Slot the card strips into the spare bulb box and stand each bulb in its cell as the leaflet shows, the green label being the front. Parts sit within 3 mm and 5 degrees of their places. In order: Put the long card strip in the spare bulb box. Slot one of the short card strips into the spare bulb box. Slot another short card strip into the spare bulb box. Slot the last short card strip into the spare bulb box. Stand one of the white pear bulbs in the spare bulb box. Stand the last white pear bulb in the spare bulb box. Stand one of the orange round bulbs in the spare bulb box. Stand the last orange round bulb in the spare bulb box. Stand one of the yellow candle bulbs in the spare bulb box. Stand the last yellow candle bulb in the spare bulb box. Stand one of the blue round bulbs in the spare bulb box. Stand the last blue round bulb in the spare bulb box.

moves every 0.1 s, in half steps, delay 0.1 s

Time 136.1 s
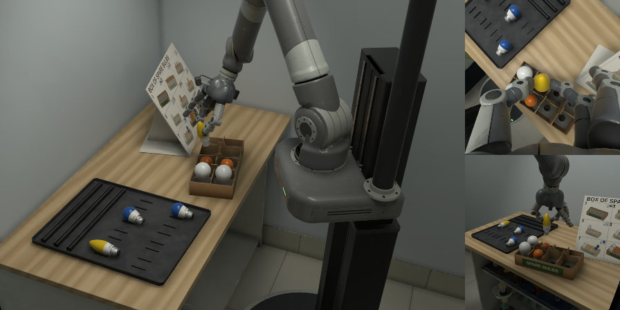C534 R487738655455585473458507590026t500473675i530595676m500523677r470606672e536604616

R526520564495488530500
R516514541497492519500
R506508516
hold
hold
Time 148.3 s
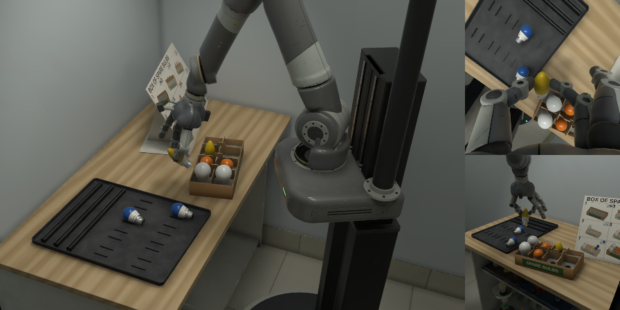C534 R469738618467594488471502596025t500474676i530596676m500522677r470594676e531592586

R553492565491478518500e523508560
R557494570490478520500e520516570
R561498575486476522500e517526585
R567502581482472524500e517540599
R568506584481472526500
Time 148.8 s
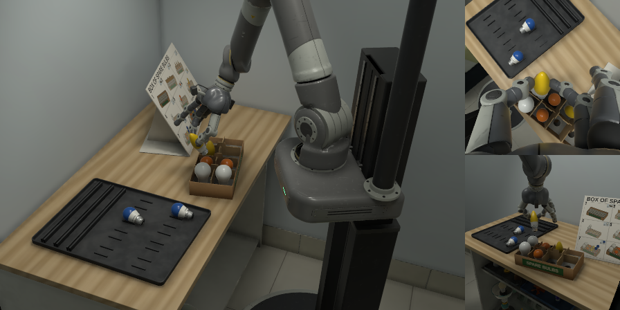C534 R485736638454583468449505586025t500474676i530596676m500522677r470594676e537598607

R568510584481472526500
R567514581478470526500
R565520580476472527500
R561526575476474527500
R553524565479476525500
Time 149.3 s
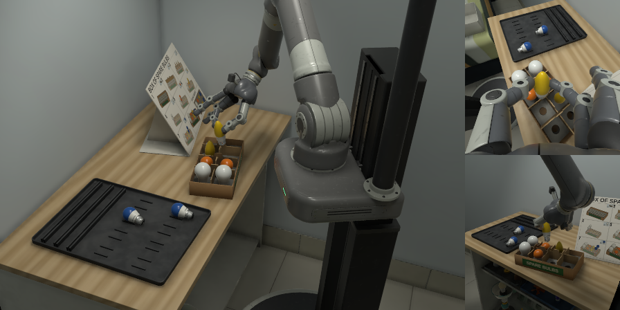C534 R503740659447560440427504568025t500474676i530596676m500522677r470594676e548621639

R537520545484482518500
R520514527488490511500
R508508510
R502502501
hold
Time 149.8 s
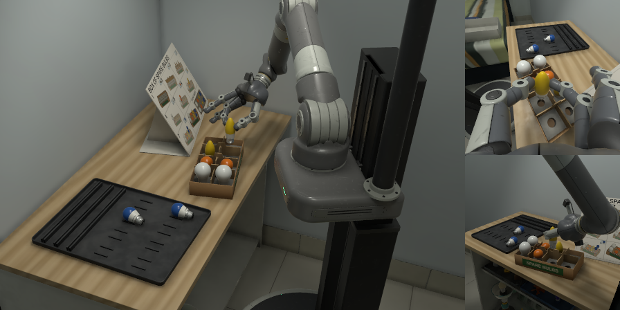C534 R509742666447549431421502562025t500474676i530596676m500522677r470594676e554635649

R498500499500498500500
R500500500
hold
R501502498502500501500
R501512498
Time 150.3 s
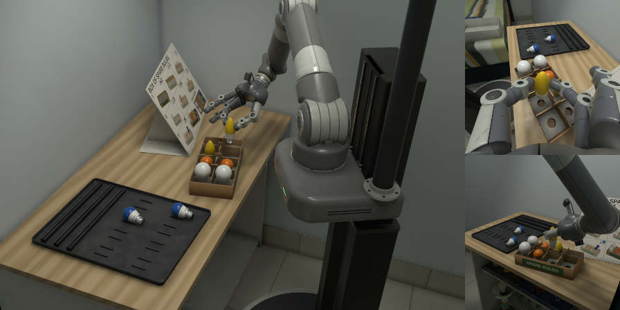C534 R509743666448549430421502561025t500474676i530596676m500522677r470594676e554635649

R501526498502500504500
R504540498
R504548498502500504500
R501552498
R501550498
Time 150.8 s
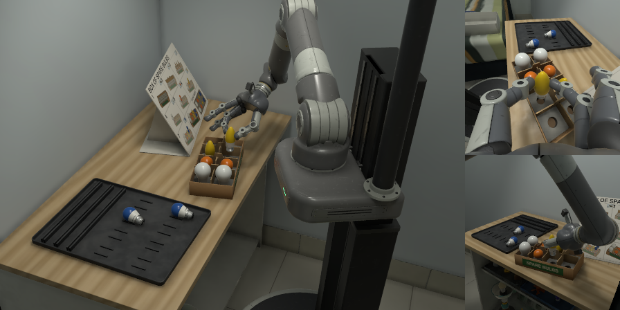C534 R510754666446549431420498561025t500474676i530596676m500522677r470594676e555643653

R500542500
R500534500
R500528500
R500522500
R501516498
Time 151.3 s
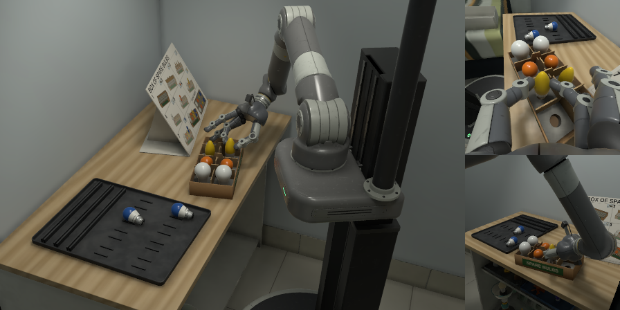C534 R510763666446549431420498561025t500474676i530596676m500522677r470594676e555650656

R501510498
R500504500
hold
hold
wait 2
Rt500505498m500493498
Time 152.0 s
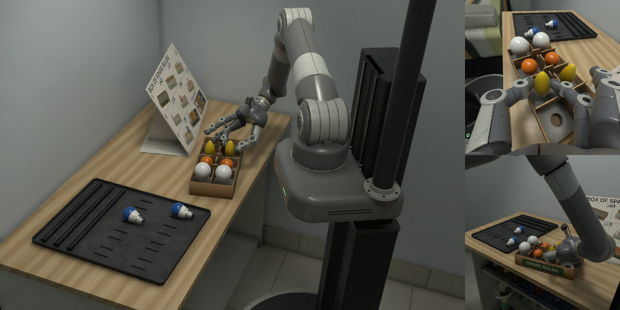C534 R510765666446549431421498561025t500474676i530596676m500522677r470594676e555651656

Rt500501500m500498500
Rt500499500m500501500
Rt500497500m500502500
Rt500496500m500503500
Rt500496500m500504500
Ri500513493m500505500r500514493
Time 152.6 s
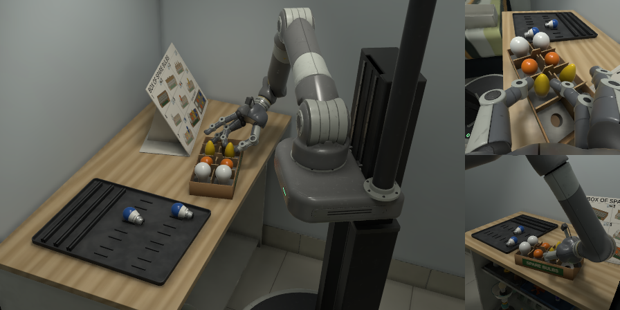C534 R510765666446549431421498561031t500471676i530596676m500525678r470594676e555651656

Ri500520488r500520489
Ri500520487r500520488
Ri500515490r500516489
Ri500511491r500512491
Ri500508494r500508493
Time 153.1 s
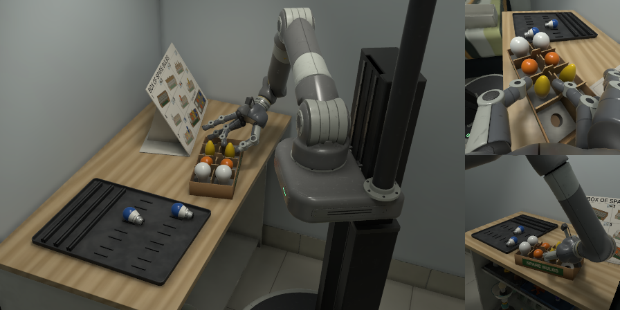C534 R510765666446549431421498561038t500468676i530618662m500529678r470618663e555651656

Rr500505496
hold
Ri500501499
R500496500t500494500m500506500
R500484500t500493500m500507500
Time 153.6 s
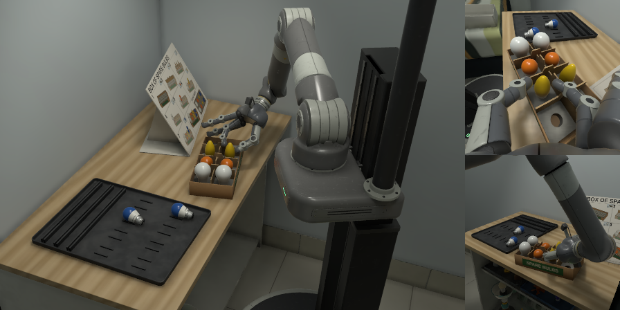C534 R510765666446549431421498561038t500468676i530624657m500529678r470625657e555651656

R496468495499502497500t500494500
R487452487500506493500
R474442474502512485500
R454444456505522474500
R436452440505528465500
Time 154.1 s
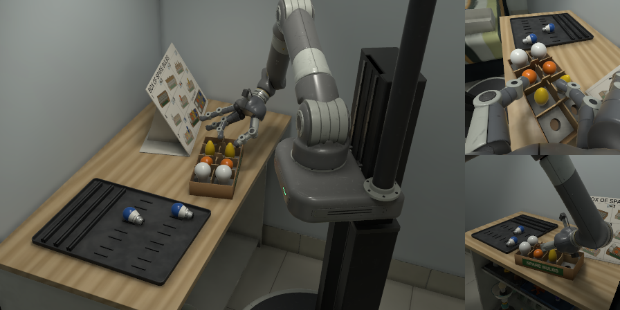C534 R506753662446555436426504567051t500462676i530625657m500536678r470625657e549632647

R428462430506532461500e419398403
R425472428506532461500
R425482428506532461500
R425490431505530463500e447442402
R427496432505528465500e456456410
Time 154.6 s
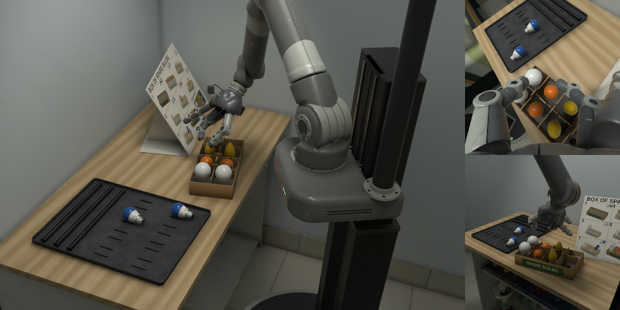C534 R485746643453576455456523587051t500462676i530625657m500536678r470625657e529609619

R429500433504526467500
R429504436506526468500
R432510440506526468500
R433512438505526470500
R431516437506526468500
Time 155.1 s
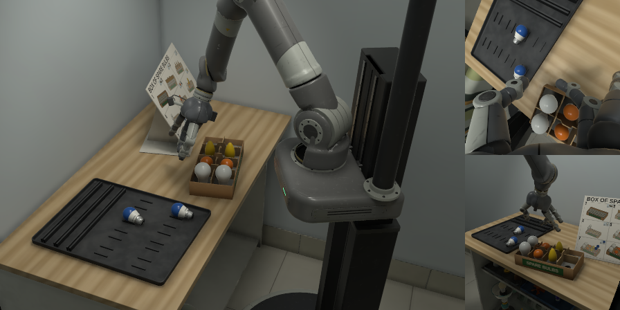C534 R466748626470590469488529595051t500462676i530625657m500536678r470625657e515605596

R429518436506526468500
R427522436504528467500
R428526438505528465500
R426530434507530464500
R423532432508532462500
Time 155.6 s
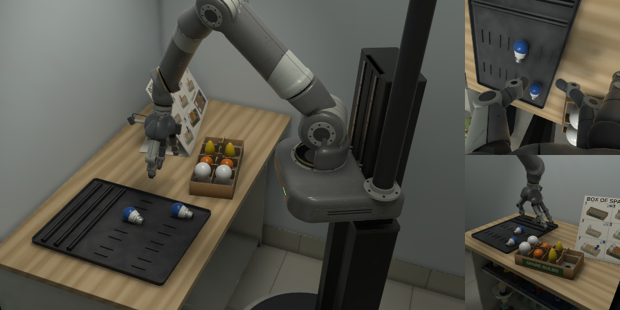C534 R446754608493597478523523595051t500462676i530625657m500536678r470625657e495616572

R425532435506532461500e431586434
R432532440505530465500
R450526456505524474500
R467518470502516482500
R483508486
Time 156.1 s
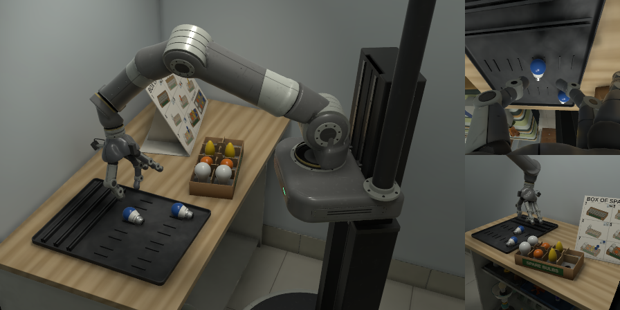C534 R429762592520596482552505585051t500462676i530625657m500536678r470625657e480637560

hold
R502500501499500502500
R502500501500500500500
hold
R500500500
